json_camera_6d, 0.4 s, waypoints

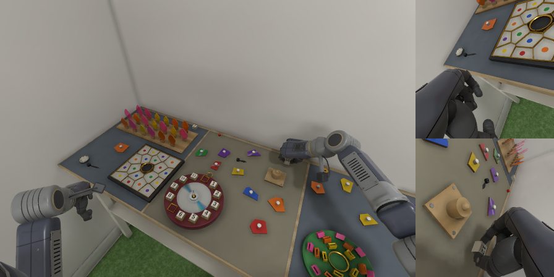R 318 87 783, 18 41 89, -92 -24 30, 7, tips 15 31 124, 15 61 125, 6 45 63, -10 41 57, -22 42 52. L -374 217 629, 2 75 66, 38 61 -70, 25, tips 16 -19 106, 16 -75 107, 6 -44 74, -10 -40 66, -21 -39 60. Base. Camera 1413, -2 -75 -66
{"right": {"position": [0.318, 0.087, 0.783], "rotation": [-0.339, 0.878, -0.336, -0.924, -0.244, 0.296], "gripper": 0.007, "thumb": [0.015, 0.031, 0.124], "index": [0.015, 0.061, 0.125], "middle": [0.006, 0.045, 0.063], "ring": [-0.010, 0.041, 0.057], "little": [-0.022, 0.042, 0.052]}, "left": {"position": [-0.374, 0.217, 0.629], "rotation": [0.927, -0.263, 0.269, 0.375, 0.609, -0.699], "gripper": 0.025, "thumb": [0.016, -0.019, 0.106], "index": [0.016, -0.075, 0.107], "middle": [0.006, -0.044, 0.074], "ring": [-0.010, -0.040, 0.066], "little": [-0.021, -0.039, 0.060]}, "base": [0.000, 0.000, 0.000]}

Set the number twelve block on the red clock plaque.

{"right": {"position": [0.205, 0.099, 0.756], "rotation": [-0.367, 0.868, -0.334, -0.912, -0.264, 0.315], "gripper": 0.000, "thumb": [0.016, 0.045, 0.120], "index": [0.018, 0.047, 0.121], "middle": [0.006, 0.044, 0.064], "ring": [-0.011, 0.042, 0.057], "little": [-0.021, 0.041, 0.052]}, "left": {"position": [-0.374, 0.218, 0.629], "rotation": [0.927, -0.263, 0.269, 0.376, 0.609, -0.699], "gripper": 0.025, "thumb": [0.016, -0.018, 0.107], "index": [0.016, -0.075, 0.107], "middle": [0.006, -0.044, 0.075], "ring": [-0.010, -0.040, 0.067], "little": [-0.021, -0.039, 0.060]}, "base": [0.000, 0.000, 0.000]}
